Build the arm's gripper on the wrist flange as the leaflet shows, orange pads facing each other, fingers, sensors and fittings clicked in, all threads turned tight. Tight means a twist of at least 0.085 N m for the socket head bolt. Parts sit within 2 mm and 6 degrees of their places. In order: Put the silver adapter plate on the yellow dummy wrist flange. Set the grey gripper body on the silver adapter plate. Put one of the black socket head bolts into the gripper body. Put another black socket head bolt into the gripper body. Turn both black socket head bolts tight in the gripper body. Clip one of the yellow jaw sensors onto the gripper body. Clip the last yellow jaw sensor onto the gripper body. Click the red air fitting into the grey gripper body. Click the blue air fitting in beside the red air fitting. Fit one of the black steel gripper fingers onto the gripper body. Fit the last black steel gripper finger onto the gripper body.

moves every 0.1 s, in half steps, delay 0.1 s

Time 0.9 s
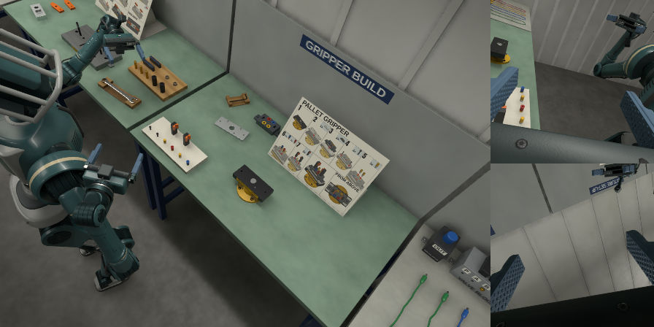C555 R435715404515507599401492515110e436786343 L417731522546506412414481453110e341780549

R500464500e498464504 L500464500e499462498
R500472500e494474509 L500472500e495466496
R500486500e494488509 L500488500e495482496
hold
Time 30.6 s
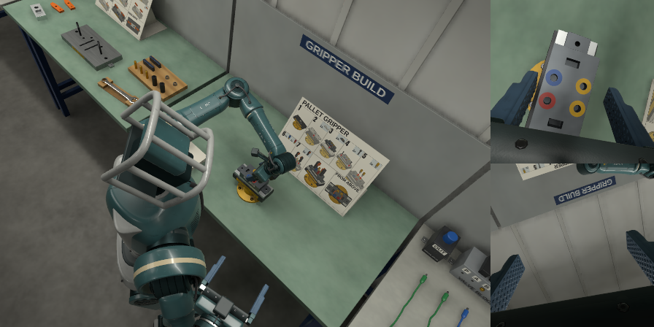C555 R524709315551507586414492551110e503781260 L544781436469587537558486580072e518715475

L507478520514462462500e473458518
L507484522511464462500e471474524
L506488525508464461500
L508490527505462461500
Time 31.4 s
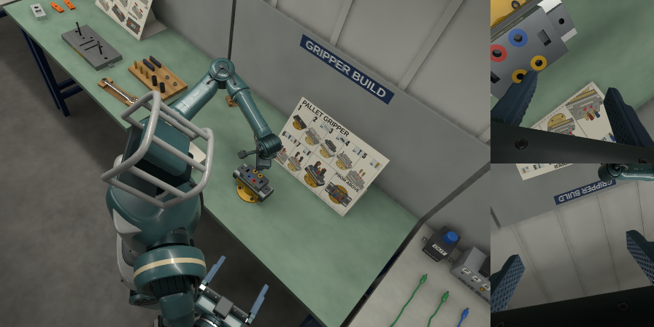C555 R524709315551507586414492551110e503781261 L547776447500592539487462591072e504707486

L507494530497462462500
L508496531494462462500
L508498531493462460500
L507498532491464462500
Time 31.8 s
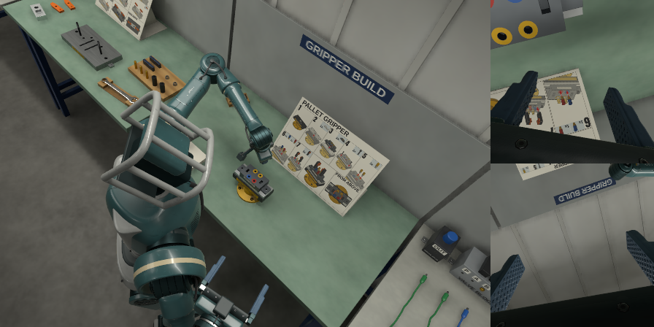C555 R524709315551507586414492551110e503781261 L549775454517591538451474583072e496709492

L508496534489464463500
L509496536487462462500
L508496534484464462500
L507496535482466463500
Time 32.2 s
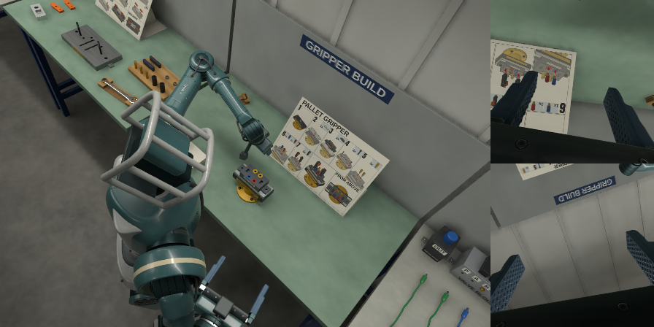C555 R524709315551507586414492551110e503781261 L550774462532588536426500567072e485714499

L508496537482466463500
L507496540481466464500
L509496541478466464500
L509494541476468465500
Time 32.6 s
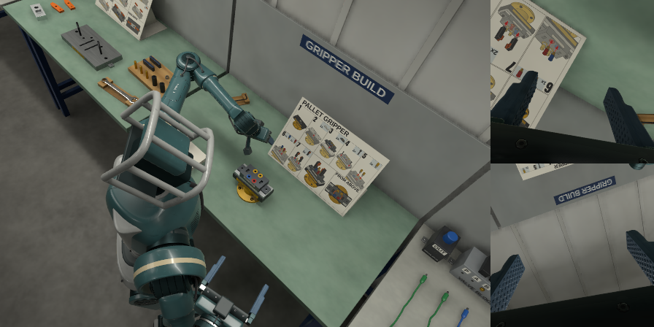C555 R524709315551507586414492551110e503781260 L552773471547582534415531543072e473720504

L507490542477470467500
L506490538480476473500
L505494526486484481500
L502496516493492490500
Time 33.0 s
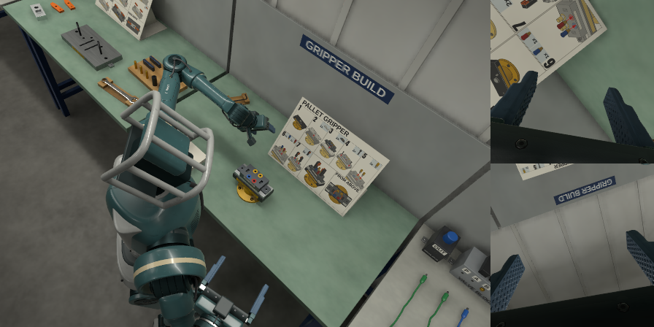C555 R524709315551507586414492551110e503780260 L554771479557576532418553520072e462725506

L500498507498498497500
hold
hold
B500499502
B499496509
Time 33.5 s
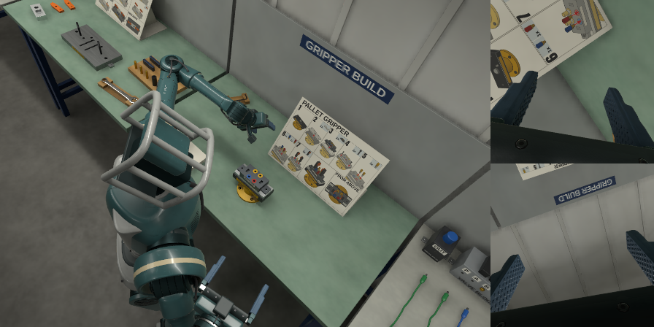C555 R524709315551507586414492551110e503780260 L554771480558575531418555519072e460726506

B497492519
B495487530
B494482540
B493478548
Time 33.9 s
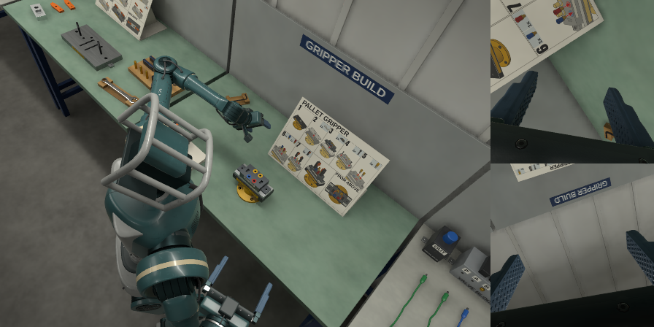C555 R527709316544507589411492545110e512780259 L545771482555575535417554513072e448726500

B493475556
B492473563
B491470568
B490468573
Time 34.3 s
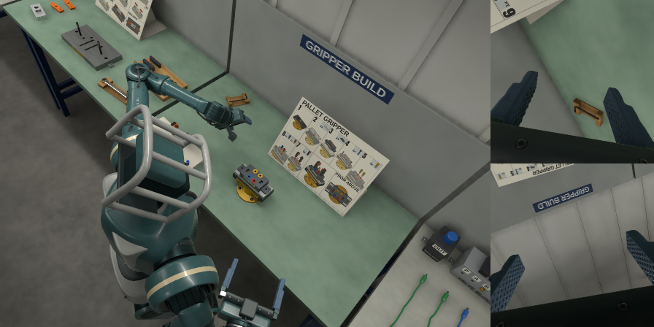C555 R535709317528507596404492528110e531780259 L523771484548575545416554498072e423726483

B490466576
B491465577
B491465578
B490466577
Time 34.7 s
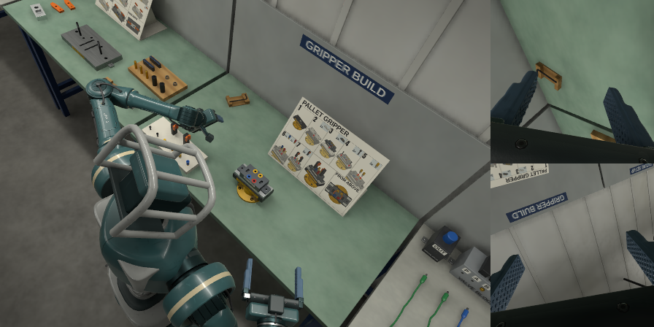C555 R545709321504507600400492505110e555780264 L494771480536575555419555479072e397726456

B490467575
L500500500 B491469571
B492471566
B492474559
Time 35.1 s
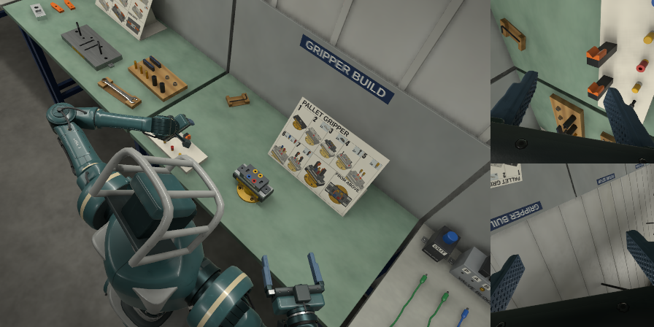C555 R553709327482507598402492482110e575780274 L467771471523575562426555461072e378726426

B493477552
B494481544
B495485535
B496489525
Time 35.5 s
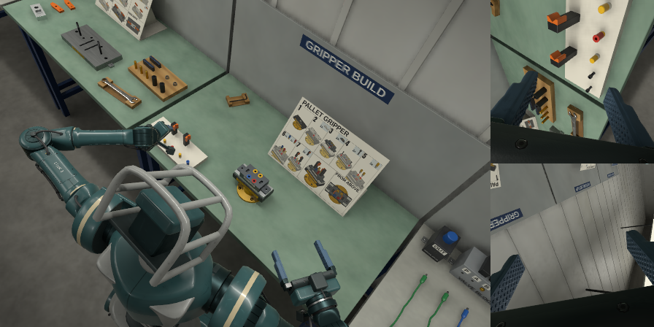C555 R558709333467507594406492467110e587780282 L451771461513575564433555450072e371726406

B498493515
B499497506
hold
hold
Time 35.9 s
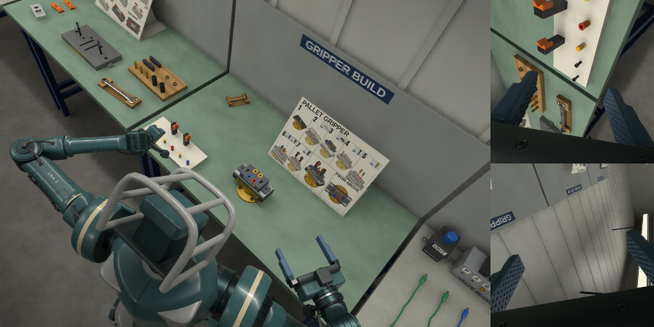C555 R559709334463507593407492464110e589780284 L447771458511575565435554447072e370726401

hold
hold
L499510516496500501460
L498520537487500502460
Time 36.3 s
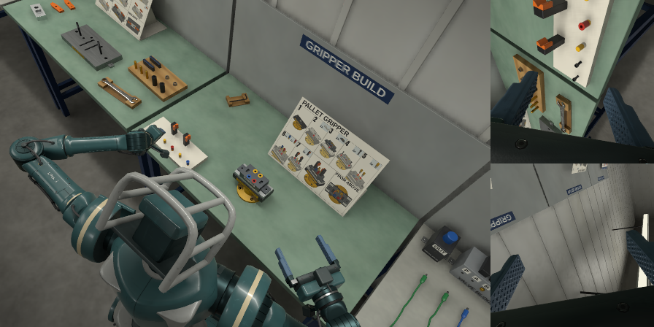C555 R559709334463507593407492464110e589780284 L447771459511576564435554447070e370726402

L496532568470500507460
L494538592457502510467
L495538589454502509500
L493534578456500508500
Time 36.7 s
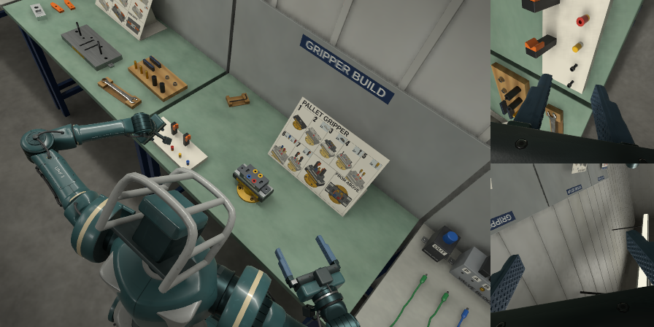C555 R559709334463507593407492464110e589780284 L446779475507590544432536436034e381722412

L495536566458500507500
L495544554460500507500
L495552544463500508500
L496550531472500506500
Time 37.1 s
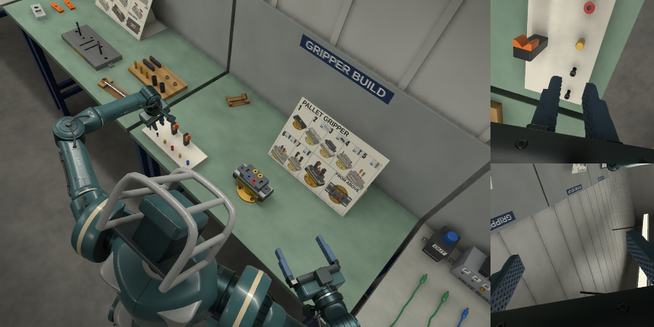C555 R559709334464507593407492464110e589780283 L446788488502599512430511429024e401724424

L496546515482500503500
L496534505491500502500
hold
hold
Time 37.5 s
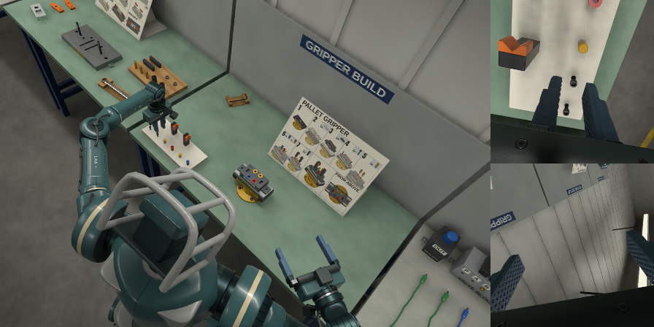C555 R559709334463507593407492464110e589780283 L445796491501600500430500429024e409729426

hold
L498500501
L498502501
L494506502
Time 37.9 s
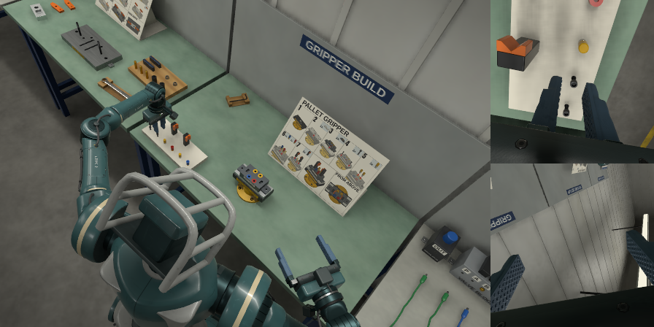C555 R559709334463507593407492464110e589780284 L445796491500600500430500429024e409729426

L491510504498500501500
L486522505
L486532505499498498500
L491534504
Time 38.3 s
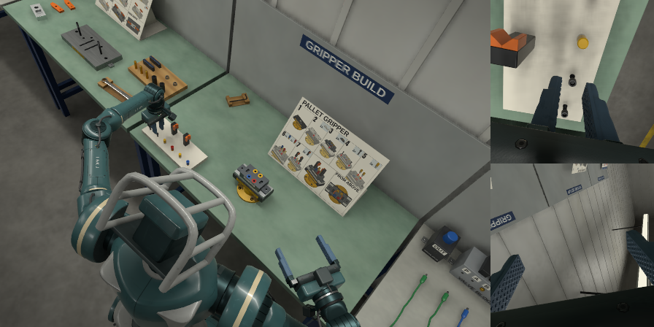C555 R559709334463507593407492464110e589780284 L443801492500600499430500428024e410731427

L497532502500500500500
L500524500
L500516500
hold
